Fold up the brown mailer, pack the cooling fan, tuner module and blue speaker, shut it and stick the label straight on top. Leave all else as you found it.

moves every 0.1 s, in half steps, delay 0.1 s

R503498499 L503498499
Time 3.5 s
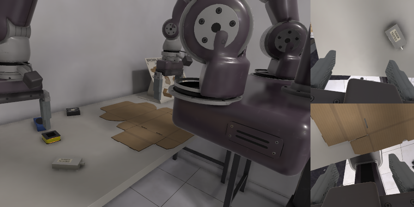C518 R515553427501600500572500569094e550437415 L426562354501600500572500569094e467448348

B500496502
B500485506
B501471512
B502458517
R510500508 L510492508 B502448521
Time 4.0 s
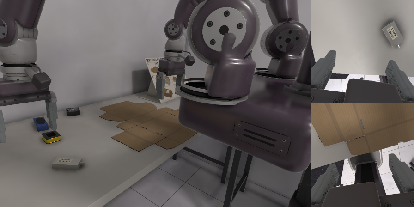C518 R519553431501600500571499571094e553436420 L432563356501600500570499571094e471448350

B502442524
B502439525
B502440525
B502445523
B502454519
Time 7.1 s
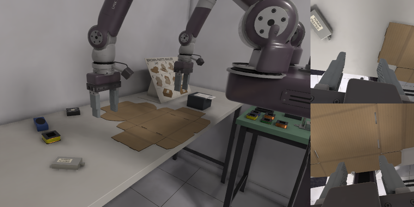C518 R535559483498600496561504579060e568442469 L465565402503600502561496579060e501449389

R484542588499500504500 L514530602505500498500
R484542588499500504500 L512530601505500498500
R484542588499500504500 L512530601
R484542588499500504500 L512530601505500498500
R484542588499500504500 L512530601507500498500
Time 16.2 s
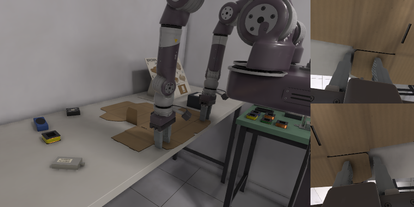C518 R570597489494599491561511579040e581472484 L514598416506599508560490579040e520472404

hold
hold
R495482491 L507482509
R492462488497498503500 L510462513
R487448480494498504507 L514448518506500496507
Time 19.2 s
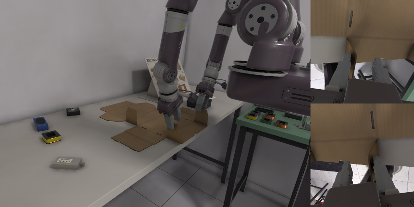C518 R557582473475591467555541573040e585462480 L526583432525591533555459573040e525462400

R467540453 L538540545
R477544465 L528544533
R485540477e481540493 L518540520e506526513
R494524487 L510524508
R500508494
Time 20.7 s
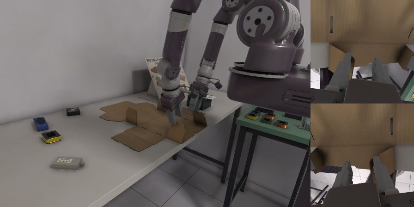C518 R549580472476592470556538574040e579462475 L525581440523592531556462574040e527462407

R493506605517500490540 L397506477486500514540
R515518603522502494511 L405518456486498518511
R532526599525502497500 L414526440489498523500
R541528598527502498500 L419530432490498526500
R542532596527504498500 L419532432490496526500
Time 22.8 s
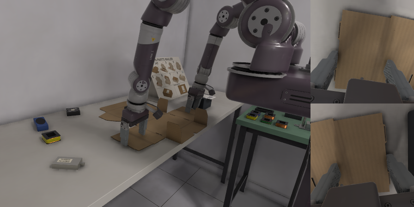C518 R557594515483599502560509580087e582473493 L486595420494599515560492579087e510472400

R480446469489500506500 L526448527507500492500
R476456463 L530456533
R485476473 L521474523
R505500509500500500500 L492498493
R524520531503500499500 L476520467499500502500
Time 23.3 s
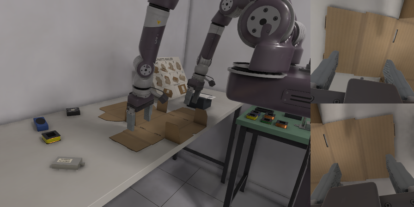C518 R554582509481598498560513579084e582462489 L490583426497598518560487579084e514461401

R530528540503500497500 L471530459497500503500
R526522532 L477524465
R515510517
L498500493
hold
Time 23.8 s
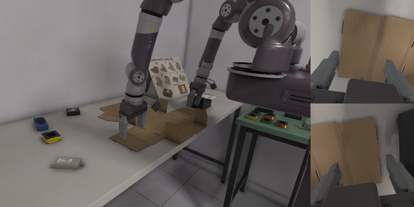C518 R559588517483598499560512579084e585467494 L485589418496598517560489579084e510467397

hold
hold
hold
hold
L503498499
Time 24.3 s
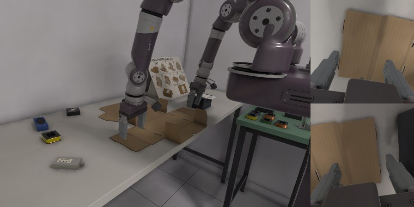C518 R559588517483598499560511579084e585467494 L485588418496598517560489579084e510466397

hold
hold
R502516494503500499500 L500514496497500501500
R504532491503502499500 L498532495
R503538488 L498540493
R502534490 L500536494499502502500
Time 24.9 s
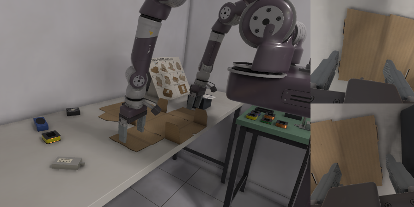C518 R559592515483599500561510579084e584470494 L484593418495599516560490579084e509469398

R500522489 L503522499
R496508488499500502500 L509508506503500499500
R494502487 L511502511
R493504486 L511504511
R494504489 L507504509
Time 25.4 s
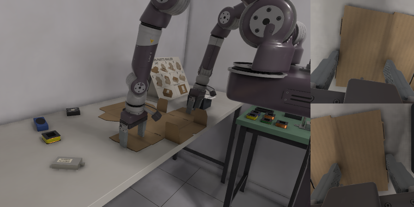C518 R558596513483599501561510579085e583475492 L485597418495599516561490579085e509475398

hold
hold
R498500499488498493500 L501502503496502488500
R502500505481498484500 L497500497490504477500
R504502506482498484500 L496502494489502479500
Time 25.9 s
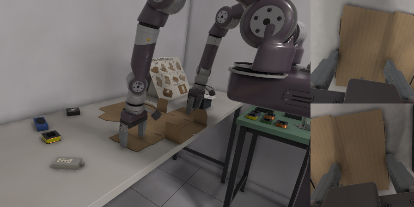C518 R558596513486599500561509579085e580474494 L485597418497599513561492579085e506474401

R502500501490498492500 L499502497
R498502493 L506502502
R496502488499500502500 L510504508
R494504487 L512504509
L508504507
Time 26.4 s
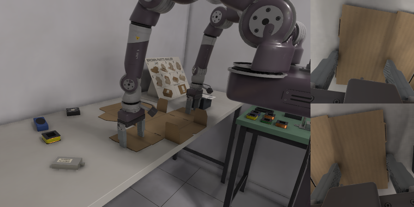C518 R558597513494600493561510579086e576474499 L485597418505600508561491579086e500473404

hold
hold
R497492492 L508492507
R497480492 L508480507504500495500
R494466489494500504507 L509466510505500493507
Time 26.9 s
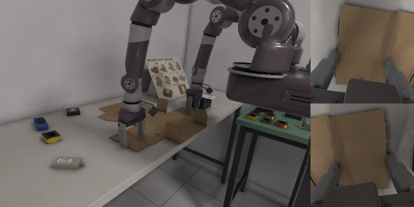C518 R558596513494600493561509579087e576474498 L485597419505600507561491579087e500473405

R492460482 L513460511505500493500
R489458479492498503500 L518458516507500494500
R485460473491498505500 L522460521507500494500
R481462467e493468486 L528462528e511486500
R480470469 L525468529
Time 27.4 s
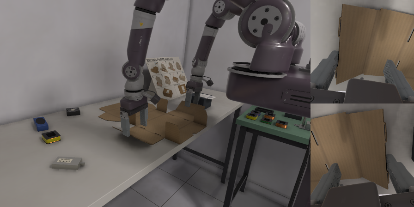C518 R556586510493599491561512578085e577465495 L487587421507599509561489579085e503464404

R497492497498500499500 L505490504
R518516524501500498510 L484516476499500502500
R528526537503500499500 L472528463497500503510
R529526535505500498495 L472526463
R521516523 L484516474499500502496
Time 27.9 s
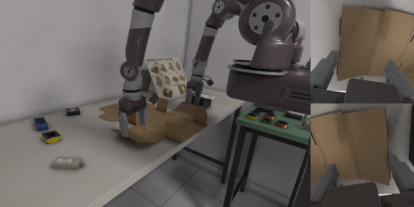C518 R557586511493599490561513578094e577464497 L486587420508599509561488579088e503464403

L496504488499500502500
hold
hold
hold
hold
R500528500 L502528505
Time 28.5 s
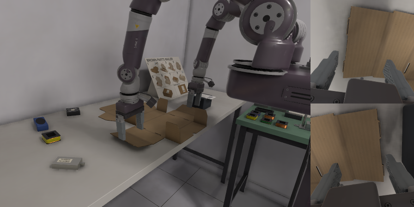C518 R559588515494599492561511579084e578466499 L484589417507599508561489579084e501466402

R500552500499500502500 L505552510
R494540493494500504500 L509540514506500496500
R491508486488500508500 L513508516512500492500e498514495
R491476484490500509500e509504499 L513476511512500492500e498486493
R494456487493500506500 L512458509509500495500
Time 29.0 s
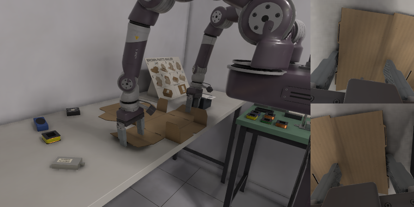C518 R558596514491599487560516578084e578473501 L485596420510599512560485578084e500473403

R490448481494500504500 L516448515506500496500
R484450476493500506500 L520450521506500496500
R478458470493500506500 L525456529507500494500
R477468465491500505500 L528466533509500493500
R484482474 L519482523
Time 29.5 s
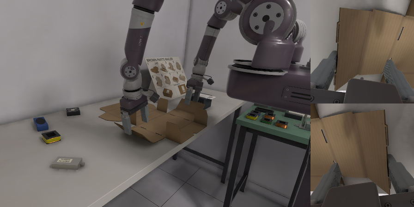C518 R554584509486597482560523577084e579464497 L489584425514597518559477577085e504463402

L509494510503502497500
hold
R501500498499500502460 L500500500501500498460
R501498498499500502460 L500500500500500500460
R501498498499500502473 L501498498500500500463
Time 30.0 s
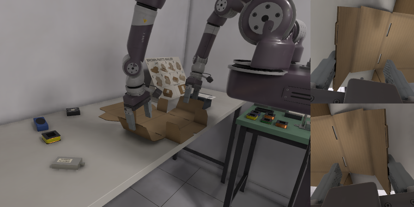C518 R552581506484597480559526576067e579462495 L492582428516597520559474577077e505462403

L503498499
hold
hold
R503504499507500494460 L501504496493500506460
R504506501516500487500 L500508496485500511500
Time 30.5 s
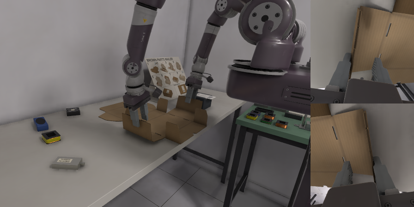C518 R552581506484597480559526576026e579462495 L492582428516597520559475577026e505461403

R504508501518500486500 L500508494482500514500
R503508499518500488500 L501508496482500514500
R501508498516500487500 L501508496482500512500
R500502496513500488500 L502504501485500511500
R491478486509500495500 L511478511491500505500
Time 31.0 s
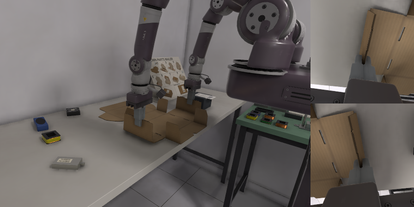C518 R553583507498600498561503579003e572460492 L490584426502600502561497579003e507460411

R482452476 L519450523
R475440464 L528440533
R469444458 L534444539
R464458449 L539456548
R459470445494500504500 L544470552
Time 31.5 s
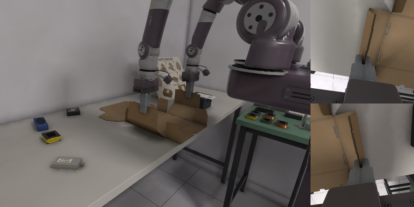C518 R548570501502600502561497579004e570451483 L495571432499600498561502579003e515450415

R458484443 L547486555
R461496446494500504536 L544498552506500496536
R478506468 L526506527
R498504499 L500504500
R521496528 L479494472
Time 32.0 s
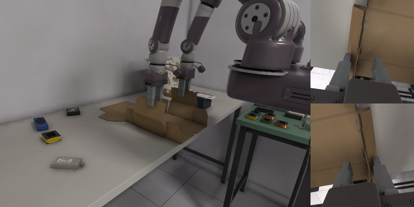C518 R541567491501600501561499579040e566447474 L503568443500600498561502579040e523447420

R539494543 L467494453
R545490554 L459490441
R546482559 L455482439
R537460547 L463460451
R525442529 L476442467
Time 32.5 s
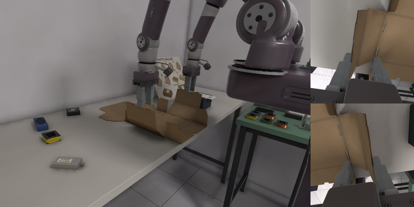C518 R549565502499600499561501579040e574445482 L494565431501600501561499579039e516444411

R514454514 L490456483
L498482493
hold
R499500502
hold
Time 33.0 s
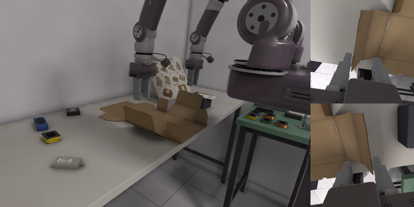C518 R553557506500600499562501579040e579440482 L491557427501600500561499579039e517439406

hold
hold
L503498497
R503498499
L501498498
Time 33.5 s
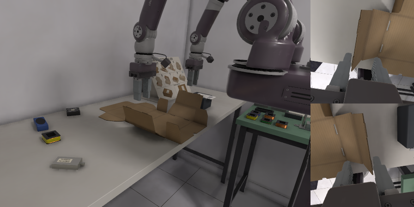C518 R553557506500600500561500579040e579440482 L491557427500600500561500579039e518439406

hold
hold
R487504480500486506540 L514502501500516500540
R470512460499472513540 L526504504500532500540
R463516453499466514537 L533506504499538502534
R463516453498464516500 L532506506500538500500
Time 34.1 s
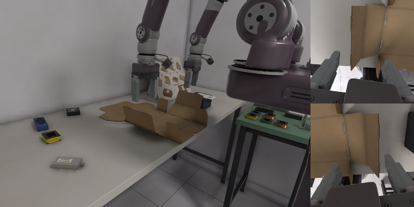C518 R549558502494600499551504586080e578440480 L495558427500600500572500569079e519438407

R464516454498464516500 L532506506500538500500
R464516454498466516500 L532506506500538500500
R464518456498466516500 L531508504502536501500
R466520454498464516500e491526484 L532508502500536500500
R466522454498464516500 L530508501500538500500
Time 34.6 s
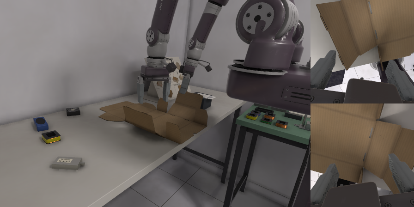C518 R538564490482598493520510598094e574444476 L503560429500600500591500540094e522439409

R468526455498466516500 L530510499500538500500
R468528455496466516500 L529510497500536500500
R470528456496466516500 L529512497500536500500
R469528458497466518500 L529512497500538500500
R469530458497464518500 L529514492500538500500
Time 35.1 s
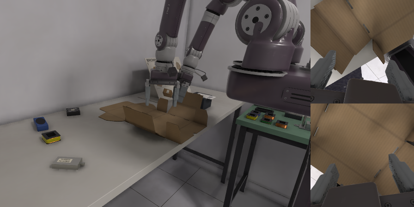C518 R530571479472595484487513598094e573454472 L510564429500600500600500507094e525440412

R470530456498464516500 L527514491500536500500
R470530456498466516500 L527514491500536500500
R470530456498466516500 L528516489501538498500
R470530456498466516500 L527516491502538501500
R470530456497466518500 L527516491500536500500
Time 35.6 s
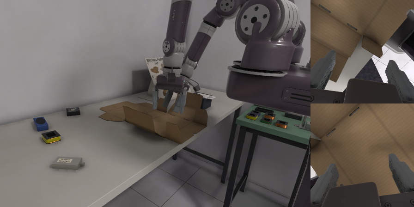C518 R521580468466590472455510589094e572467468 L517568427500600500596500472094e527442415

R473534459497464518500 L530514490500536500500e505510519
R474536462498464516500 L529514492500538500500e505510521
R473538464498466516500 L526520493500536500500e501518520
R474538462498468516500 L519546495500524500500
R475536464497470514500 L510570495500514500500
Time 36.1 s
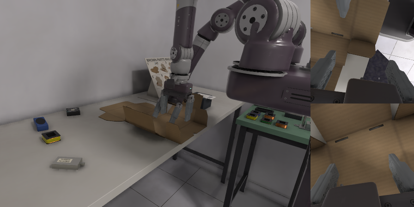C518 R513590458465584459428504569094e568481466 L524573425500600500581500442094e529445419

R482530474498482510500 L501580498
R491522486 L494576504
R498510493 L494546504
R502506494 L498514499
R502506494500500500500 L501500498
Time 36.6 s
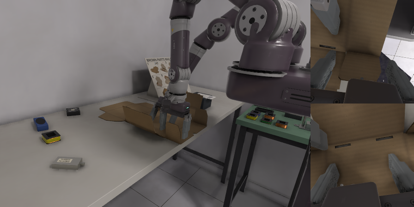C518 R510595454465582455421500561093e565490465 L524590426500600500579500439094e524463426

hold
hold
hold
L498498499
hold
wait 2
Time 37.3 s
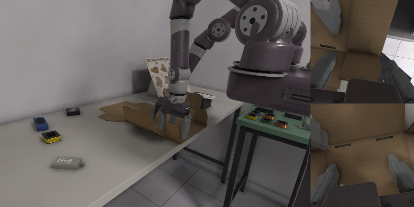C518 R510595453465582455421500561093e565490465 L524590426500600500579500439094e524463426

R500510496 L488498508
R496514499500502500500 L478496517500502500500
R496516499 L476484518
L474470518
L467464524
